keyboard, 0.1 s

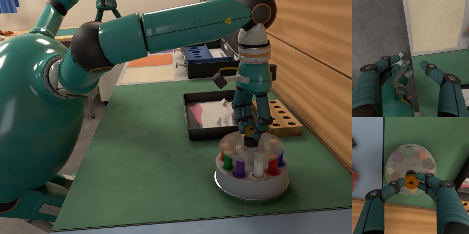R 137 303 600, 0 100 0, -29 0 96, 21, tips 0 -19 144, 12 18 145, -12 20 146. L -303 201 1451, 0 100 1, 99 0 -17, 42, tips 0 30 146, 12 -29 147, -12 -29 146. Base. Camera 433, -3 40 92, 100 7 0

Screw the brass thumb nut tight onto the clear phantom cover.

R> e9 x15
